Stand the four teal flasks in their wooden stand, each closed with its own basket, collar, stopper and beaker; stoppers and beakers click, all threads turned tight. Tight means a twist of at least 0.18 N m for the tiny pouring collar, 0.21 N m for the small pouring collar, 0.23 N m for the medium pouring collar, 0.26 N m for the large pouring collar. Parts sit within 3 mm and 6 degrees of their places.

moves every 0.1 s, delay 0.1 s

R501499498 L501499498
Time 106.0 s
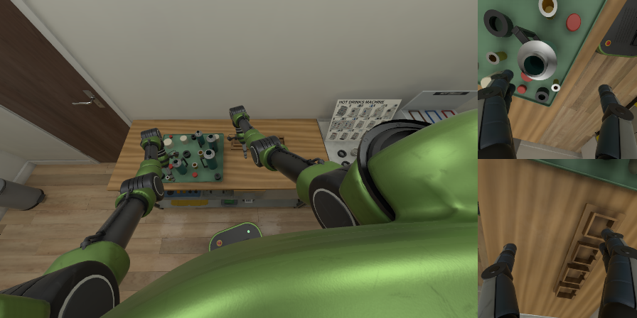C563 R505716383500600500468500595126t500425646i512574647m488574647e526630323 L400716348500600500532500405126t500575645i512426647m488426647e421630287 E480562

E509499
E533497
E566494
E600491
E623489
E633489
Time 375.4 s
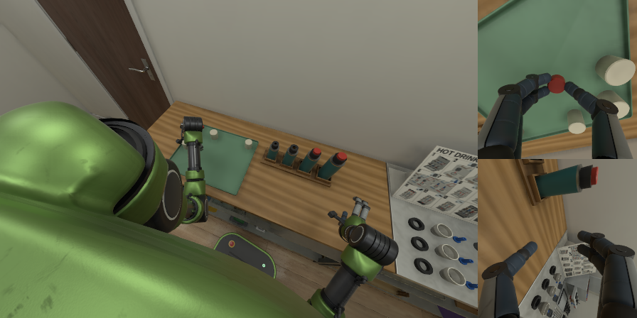C558 R609659289553546571527411537062t500460646i512539647m488539647e538655194 L444681383502600498438503578020t500519645i512482647m488481646e457656290 E531558

L576478491500507499500
L576478491500507499500
L576478491500506499500
L576478491500506499500
L576478491499506500500
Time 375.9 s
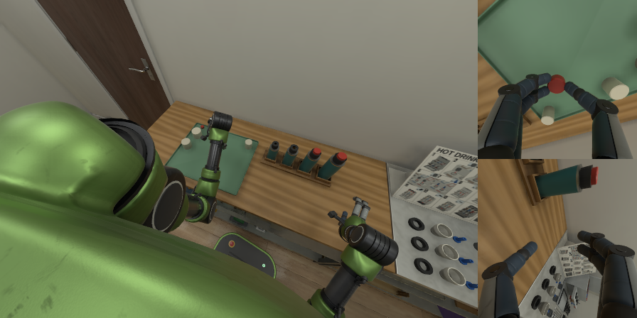C558 R609659289553546571528411537062t500460646i512539647m488539647e538655194 L477672379502600498446503584020t500519645i512482647m488481647e464655291 E531558

L576479491499506500500
L576478491500506499500
L575479490500505499500
L575478490500504499500t500491497m500508497
L575478490499504499500
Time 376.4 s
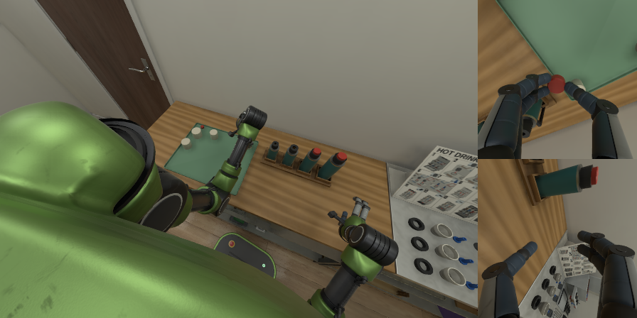C558 R609659289553546571528411537062t500460646i512539647m488539647e538655194 L514662374501600498454503589020t500519645i512482647m488481647e480650300 E531558

L575478491
L575478491500502499500
L575479491
L574481491
L571484491500500500500
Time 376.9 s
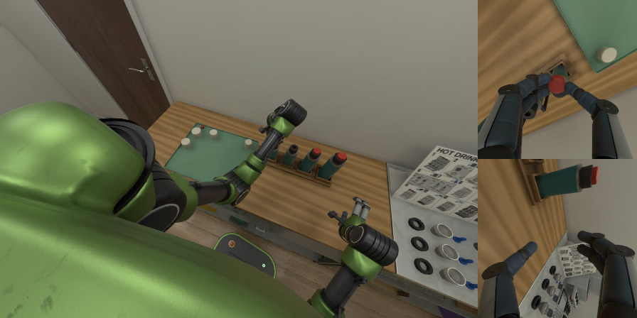C558 R609659289553546571528411537062t500460646i512539647m488539647e537655194 L543654370502600497457503590020t500519645i512482647m488482646e496642305 E531558

L562491492
L549498493
L529506496500499499500
L513510498
L502509499
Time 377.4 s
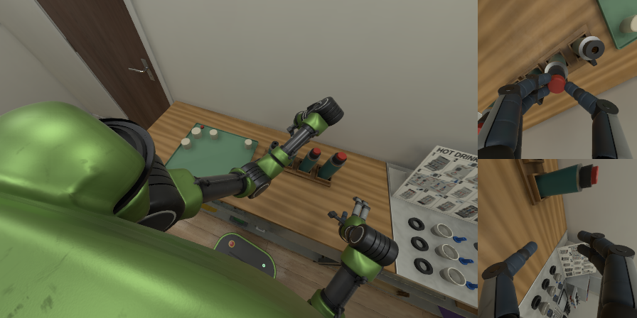C558 R609659289553546571528411537062t500460646i512539647m488539647e537655194 L569651367501600497456503590020t500519645i512482647m488482646e511631308 E531558

hold
L498502500
hold
hold
hold
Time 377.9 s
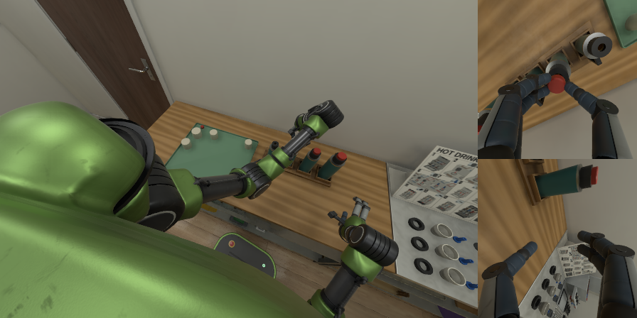C558 R609659289553546571528411537062t500460646i512539647m488539647e537655194 L570653367502600497456503590020t500519645i512482647m488482646e511631307 E531558

hold
hold
hold
L498499500
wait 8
L499502500499500499500
L499505500498500497500
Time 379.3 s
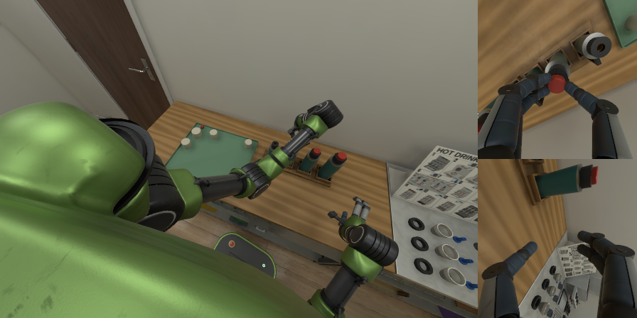C558 R609659289553546571528411537062t500460646i512539647m488539647e537655194 L569654367502600497456503590020t500519645i512482647m488482646e511632307 E531558

L498507500
L498507500
L499507499
L499507499
L499505499
